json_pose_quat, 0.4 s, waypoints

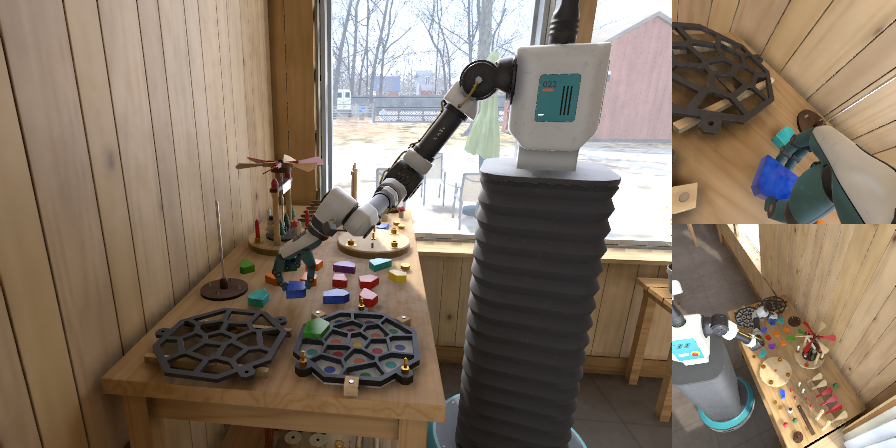R 395 -549 53, 0 0 -100, 38 -92 0, 39, tips 15 17 124, 24 71 125, 6 71 126, -10 40 60, -21 39 54. Base. Camera 1229 -103 489, -89 -36 -29, -37 93 0
{"arm": {"position": [0.395, -0.549, 0.053], "rotation": [0.002, 0.981, 0.194, 0.000], "gripper": 0.039, "thumb": [0.015, 0.017, 0.124], "index": [0.024, 0.071, 0.125], "middle": [0.006, 0.071, 0.126], "ring": [-0.010, 0.040, 0.060], "little": [-0.021, 0.039, 0.054]}, "base": [0.000, 0.000, 0.000]}

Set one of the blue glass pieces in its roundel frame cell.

{"arm": {"position": [0.405, -0.518, 0.066], "rotation": [0.002, 0.939, 0.344, 0.000], "gripper": 0.025, "thumb": [0.016, 0.033, 0.121], "index": [0.023, 0.064, 0.123], "middle": [0.006, 0.063, 0.123], "ring": [-0.010, 0.041, 0.057], "little": [-0.021, 0.040, 0.052]}}
